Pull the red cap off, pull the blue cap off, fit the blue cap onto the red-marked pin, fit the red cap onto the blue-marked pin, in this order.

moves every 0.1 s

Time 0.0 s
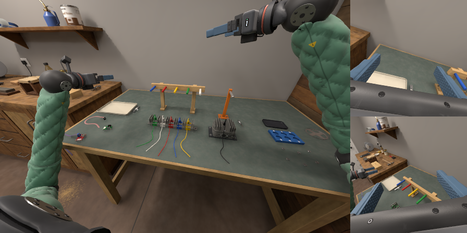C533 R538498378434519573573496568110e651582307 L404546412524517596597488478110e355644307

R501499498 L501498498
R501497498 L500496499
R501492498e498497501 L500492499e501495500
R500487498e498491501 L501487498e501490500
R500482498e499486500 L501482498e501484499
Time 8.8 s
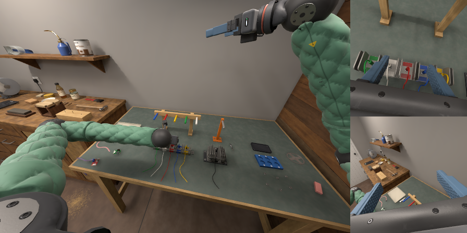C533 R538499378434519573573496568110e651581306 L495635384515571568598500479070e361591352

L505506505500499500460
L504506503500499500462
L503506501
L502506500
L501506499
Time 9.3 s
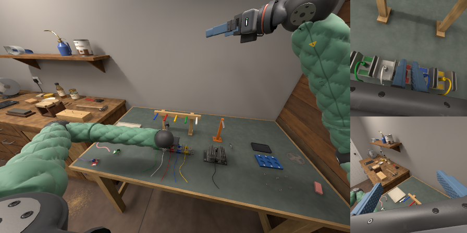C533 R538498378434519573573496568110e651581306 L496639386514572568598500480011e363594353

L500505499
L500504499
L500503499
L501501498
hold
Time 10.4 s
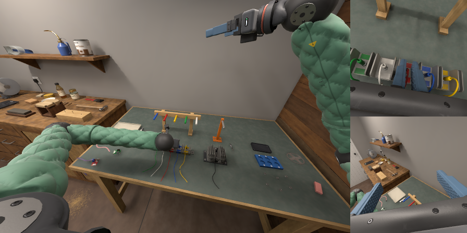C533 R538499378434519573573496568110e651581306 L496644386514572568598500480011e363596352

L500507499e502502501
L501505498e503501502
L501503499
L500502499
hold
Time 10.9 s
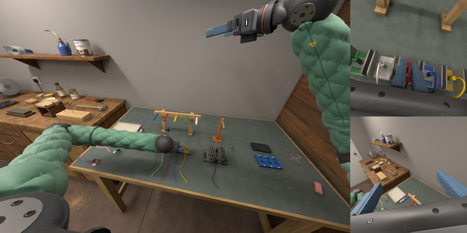C533 R538499378434519573573496568110e651581306 L496647386514572568598500480011e363597352

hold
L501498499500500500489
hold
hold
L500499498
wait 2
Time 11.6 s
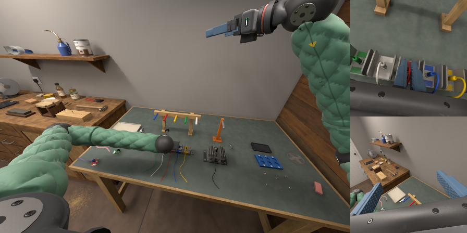C533 R538499378434519573573496568110e651581306 L496647386514572568598500480008e363597352

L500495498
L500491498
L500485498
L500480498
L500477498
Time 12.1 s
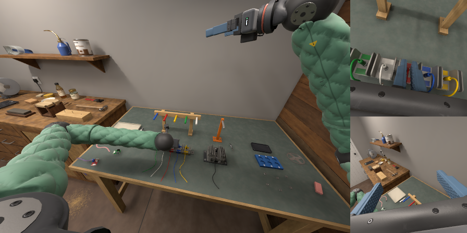C533 R538498377434519573573496568110e651581306 L496642386514572568598500480009e363595352

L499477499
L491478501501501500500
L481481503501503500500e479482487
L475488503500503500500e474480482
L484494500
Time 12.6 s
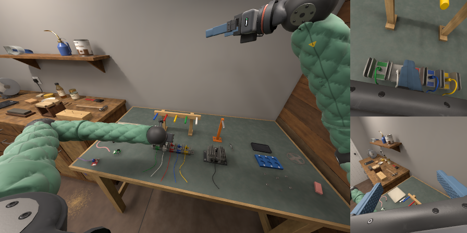C533 R538499378434519573573496568110e651581306 L489633387516571568597500477000e355587347

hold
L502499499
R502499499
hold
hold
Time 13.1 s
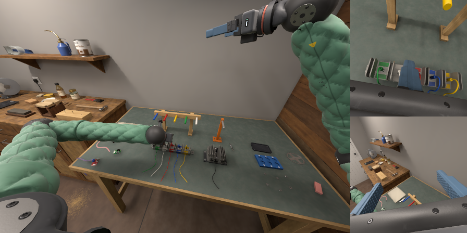C533 R538499378434519573573496568110e651582306 L488633388516571568597500477000e353587346

L510498497500499500511
R501499498 L520499496500498500500
L522504496500498501500
L517508496501498501500
L509511497
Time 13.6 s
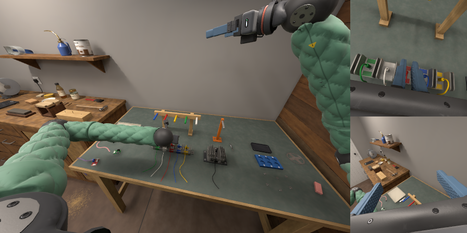C533 R538499378434519573573496568110e651582306 L495635386514571569598500480011e362592353

L503512498
L500511498
L500509498
hold
L501501499
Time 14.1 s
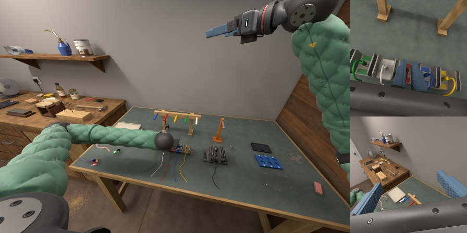C533 R538499378434519573573496568110e651582306 L496641386514571569598500480011e363595353

hold
hold
L500499499
L500501499
L500505499e502500502
L501508499
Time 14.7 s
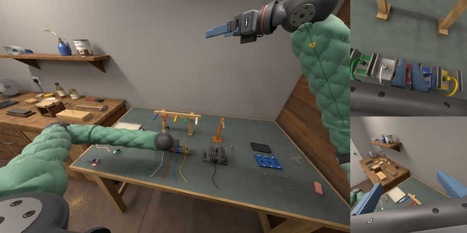C533 R538499378434519573573496568110e651582306 L496643386514571569598500480011e363595353

R501498498 L501507499
L501506498
L500503498
L500501499
L500500499
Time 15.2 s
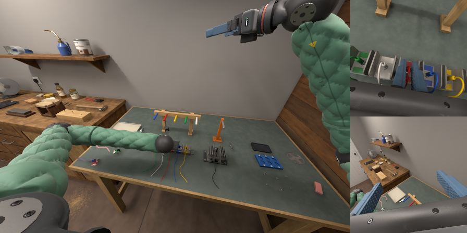C533 R538499378434519573573496568110e651581306 L496646386514571569598500480011e363596352

hold
hold
L501498499500500500489
hold
hold
hold
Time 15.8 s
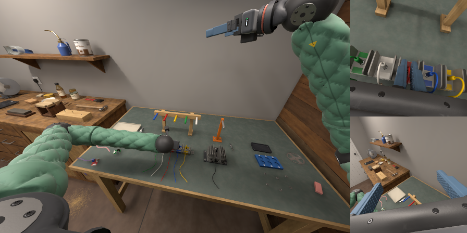C533 R538499378434519573573496568110e651581306 L496646386514571569598500480008e363596352

hold
hold
L500495499
L500490499
L500485499
L500484499
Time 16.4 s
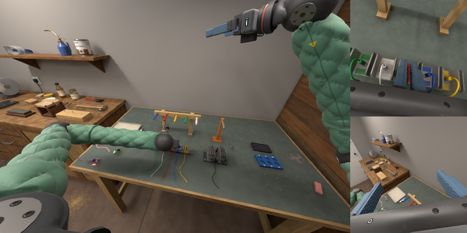C533 R538499378434519573573496568110e651581306 L496643386514571569598500480008e363595352

L501481498
L499478499
L491478500500501500500
L480480502500502500500e478480487
L468487503500503500500
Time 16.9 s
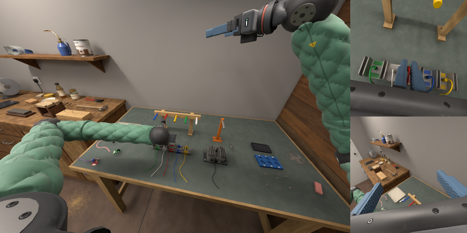C533 R538499378434519573573496568110e651582306 L490633387515571569598500478008e358589350

L459495504500504500500
L454500505500504500500
L452501506500504500500
L455500505500504500500
L457500505500504500500
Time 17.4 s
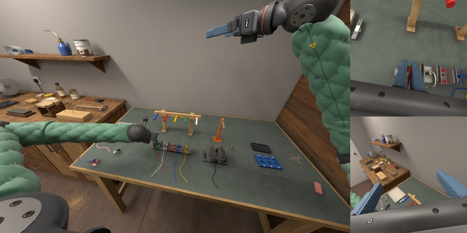C533 R538499378434519573573496568110e651582306 L466633391520571567596500471008e335576327

L466499504500504500500
L474498503500504500500
L487498501
L496499499
L500499499
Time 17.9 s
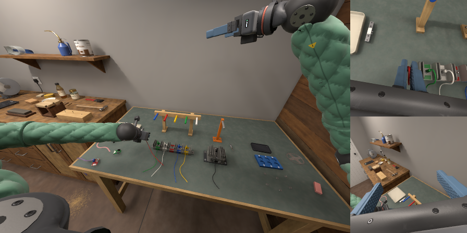C533 R538499378434519573573496568110e652582306 L457633392523571566594500467008e327568315

hold
hold
L500498498
hold
R499502499499500500500
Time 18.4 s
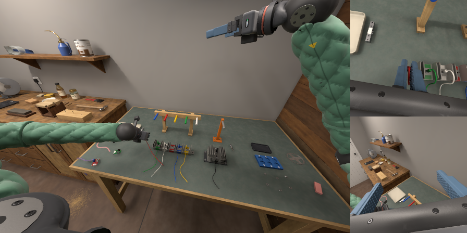C533 R538499378434519573573496568110e652582306 L456633392523571566594500467008e327568315

R493509502497501500500
R487518505495502499500e494501505
R481528508492504498500e494499506
R477537509490505498500e491500508
R472546509488506497500e489501510
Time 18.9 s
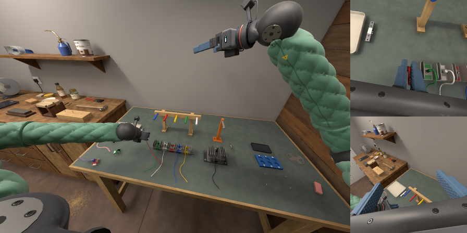C533 R529514383439531573578504563110e649581309 L456633392523571566594500467008e327568315

R470554509487508497500e487500511 L501498499
R468561509486510496500e487499512
R469567507486511496500e486499512
R470572504486513495500e485499513
R474575500487514495500e483498513
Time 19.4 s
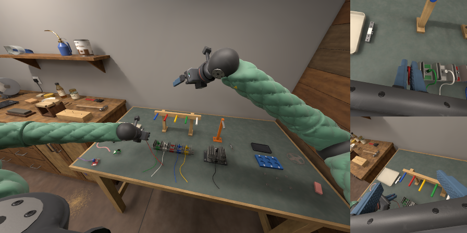C533 R513547387455551573588511546110e642580315 L457633392523571566594500467008e327568315

R477576497489515495500e483498513
R481577494491516495500e482498513
R487575492493517494500e482497513
R491573489496517494500e481497513
R495569487498517495500e483498512
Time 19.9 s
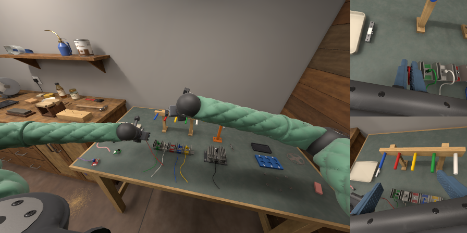C533 R504592384486565574599506513110e634578321 L457633392523571566594500467008e328568315

R499564485499516496500e484498511
R503556485501514496500e485496510
R506549485503512497500e487498508
R508544485503511497500e486498508
R509538486503510498500e488498507
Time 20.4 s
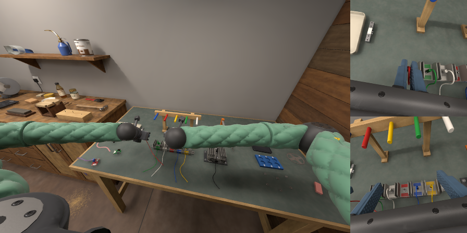C533 R505619378507563577600501491110e627576325 L457633392523571566594500467008e328568315

R508530488504508499500e489499506
R507522490504506499500e493501504
R506517491503504499500e494502503
R504510494501502499500e494499503
R503504497
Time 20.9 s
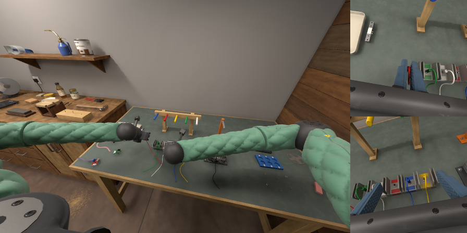C533 R509631373516558580598500481110e623575327 L457633392523571566594500467008e328568315

R501499498500501500500
hold
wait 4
R501498498
R501497498
hold
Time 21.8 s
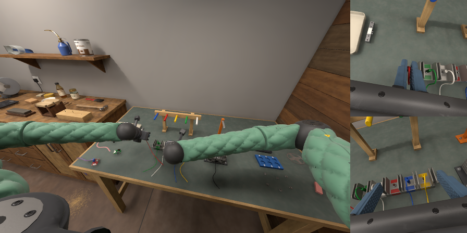C533 R509631373516558580598500480110e623575327 L457633392523571566594500467008e328568315

hold
R500499498
R500499499500500500460
R500501505500500500460e497490503
R500504511501500500460e494479506
R501505514501500500460e494483505
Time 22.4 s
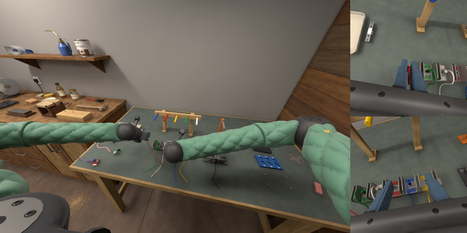C533 R509633376516557580598500480053e622571329 L457633392523571566594500467008e328568315

R501505514500500500460
R501504513500500500468
R501506511
R500507508
R500507506
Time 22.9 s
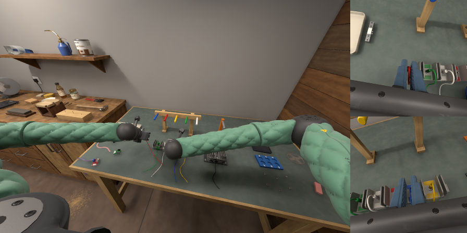C533 R509637383517558580598500480011e621571329 L457633392523571566594500467008e328568315

R500507503
R500508500
R500507499
R501505499
R501502498
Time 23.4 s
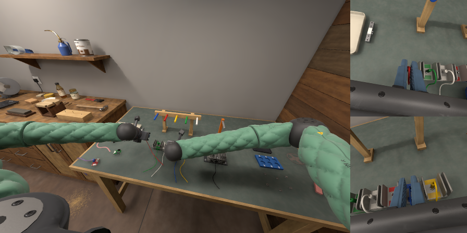C533 R509641384517558580598500480011e620574329 L457633392523571566594500467008e328568315

Re499500501
hold
hold
R500500500
R500503500
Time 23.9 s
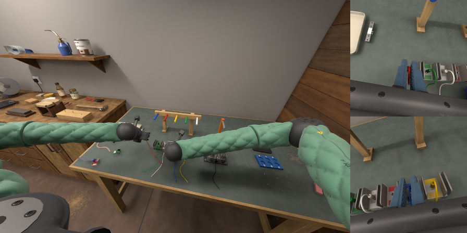C533 R509641384517558580598500480011e620573329 L457633392523571566594500467008e328568315

R500506499
R500508499
R501507499
R501506498
R500504498
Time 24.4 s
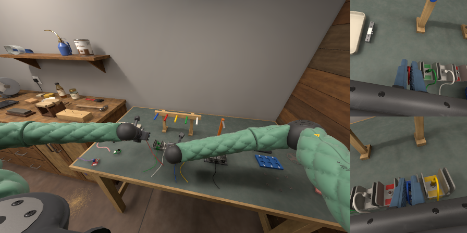C533 R509645384517558580598500480011e620576329 L457633392523571566594500467008e328568315

R500502499
hold
R501499499500500500489
hold
hold
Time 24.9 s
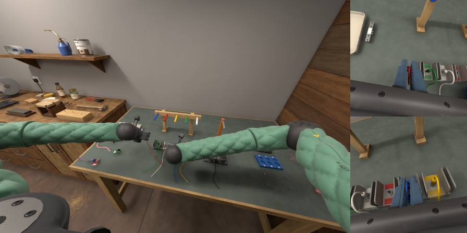C533 R509646384517558580598500480008e620577329 L457633392523571566594500467008e328568315

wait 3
R500495499
R500490499e498493502
R500485498
R500480498
R500479498
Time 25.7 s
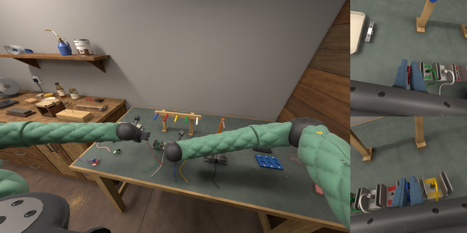C533 R509642384516558580598500480008e620573329 L457633392523571566594500467008e328568315

R498481500
R490486502
R481491504e482499509
R476496504e476502511
R476500504e476505510
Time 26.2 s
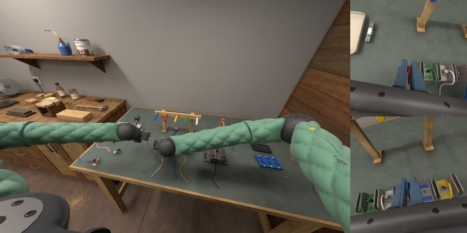C533 R500636386517558580598500480008e614571332 L457633392523572566594500467008e328568315

R484507502e481509507
R493511500
R500512499
R501509499
R500505498
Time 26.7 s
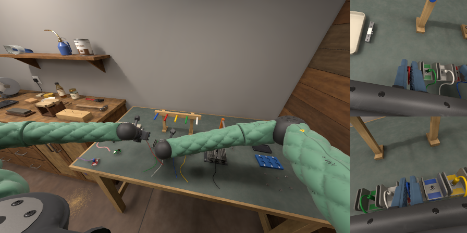C533 R497642386516558580598500480008e609575334 L457633392523571566594500467008e328568315

hold
hold
hold
R501501499
R502503499
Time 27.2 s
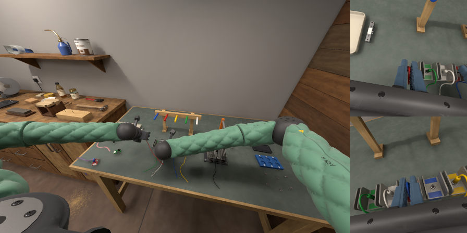C533 R497643386517558580598500480008e609575334 L457633392523571566594500467008e328568315

R501503499
R501503498
R500504498
R500505499
R501506499
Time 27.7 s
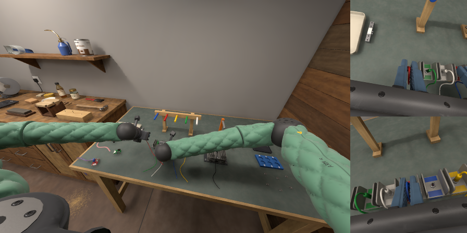C533 R497645386517557580598500480008e609577334 L457633392523571566594500467008e328568315

R501507499
R501508499
R501508499
R500506499
hold
hold
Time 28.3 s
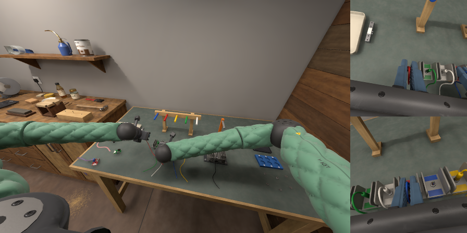C533 R497646387517556581598500480008e608578334 L457633392523571566594500467008e328569316

R500502499e499498501
R500498499e498497501
R500497499
hold
hold
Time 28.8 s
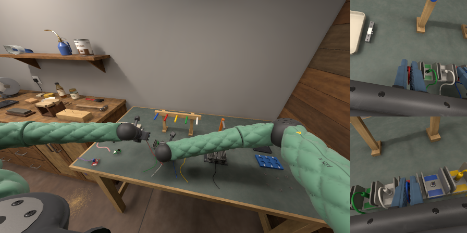C533 R497646386517558580598500480008e608577334 L457633392523572566594500467008e328568315

R500498499500500500510
R500498499500500500503
hold
R500498499
R501493499
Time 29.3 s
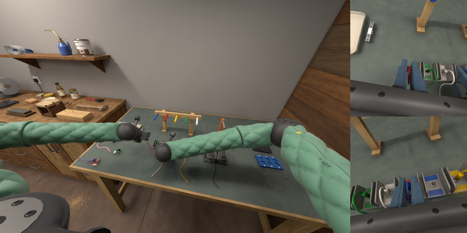C533 R497646386517558580598500480011e608577334 L457633392523571566594500467008e328568315

R501485499
R501477498
R502473497
R508468495e510483498
R516467492500500500540e517480495 L503499498
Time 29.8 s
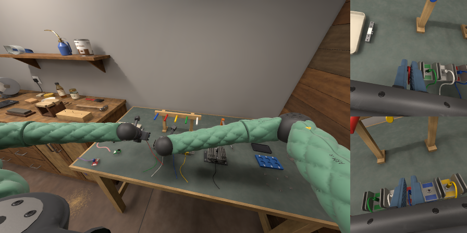C533 R499635385517558580598500480011e611571333 L457633392523571566594500467008e328568315

R529473486500500500540e528483489 L513499497500498500500
R539482481500500500540e537487483 L526498495500496500500e518517529
R545487479500498500540e543489478 L538498494500496500500e528521540
R545491478500497500540e545490474 L545497493501496501500e535524547
R545492478500497500540e544491472 L549498491501496501500
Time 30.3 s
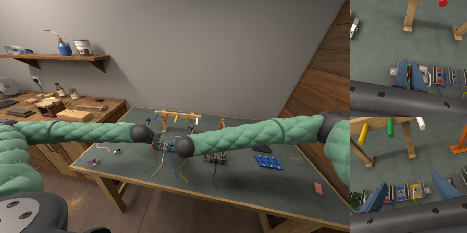C533 R518625376514558580598500483088e632563323 L472633390520571567596500472008e339577331

R543493478500497500522e544492470 L551497490500496500500
R540494479500496500500e543492467 L550497490500496500500
R539494480500496500500e539491466 L549497491500496500500
R537495481500497500500e538495465 L548499492500496500500
R534495483500497500500e536494465 L543500493
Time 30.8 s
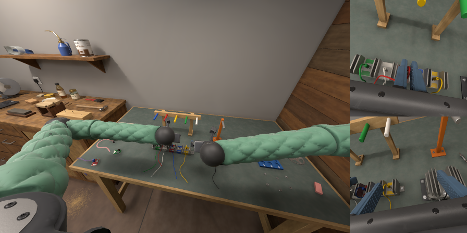C533 R541622365508558581599500490110e655557305 L500633385514572568598500480008e365591355

R531497484500496500500e532495465 L533508493
R527495486500496500500e527495467 L521513495
R516497490 L510516497
L503516498
L500513499
